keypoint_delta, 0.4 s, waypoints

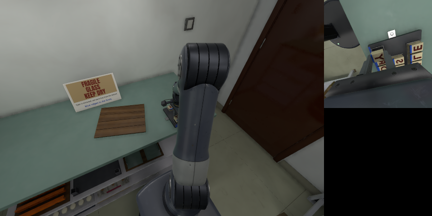R 93 610 494, 1 100 1, -44 -1 90, 34. Base. Head -26 47. Camera 1522, 0 73 69, 100 0 0

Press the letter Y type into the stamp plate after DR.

R500521500495499510504499492 B500500500 E501500
